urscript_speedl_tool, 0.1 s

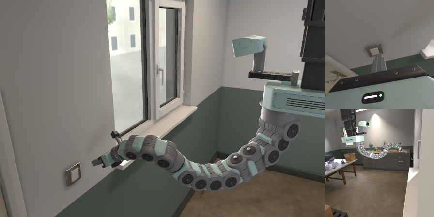R -302 595 1008, -75 51 41, 48 0 88, 0. Base. Camera 1867, 0 32 95, 100 0 0

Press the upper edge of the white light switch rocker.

speedl(in_tool([-0.015, -0.021, 0.042, 0.00, 0.00, 0.00]), a=5)
rq_move(255)
set_base([0.000, 0.000, 0.00])
